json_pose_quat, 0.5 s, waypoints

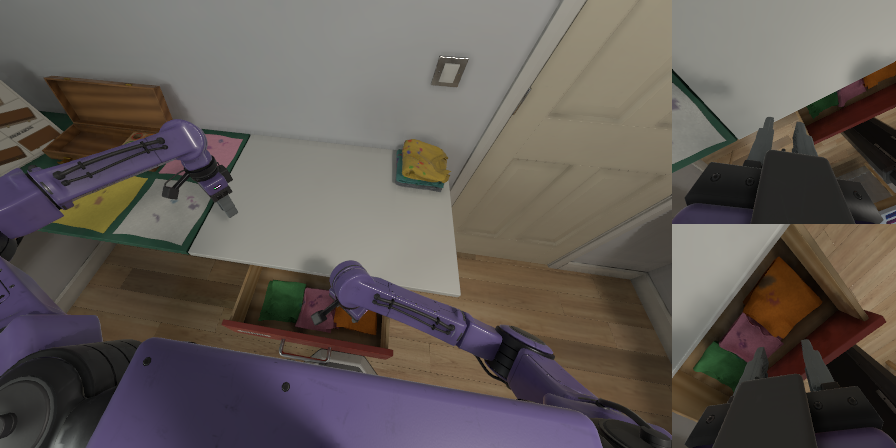R 295 3 816, 0 -1 -100, -58 -81 0, 50. L 474 361 972, -9 -11 -99, -61 -78 14, 29. Base. Head 9 57. Camera 119 11 1520, 53 8 -84, 15 -99 0
{"right": {"position": [0.295, 0.003, 0.816], "rotation": [0.003, 0.953, -0.304, 0.001], "gripper": 0.050}, "left": {"position": [0.474, 0.361, 0.972], "rotation": [0.068, 0.944, -0.323, -0.024], "gripper": 0.029}, "base": [0.000, 0.000, 0.000], "head": [0.150, 1.000]}

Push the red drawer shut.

{"right": {"position": [0.250, -0.006, 0.819], "rotation": [0.007, 0.981, -0.192, 0.034], "gripper": 0.026}, "base": [0.000, 0.000, 0.001]}
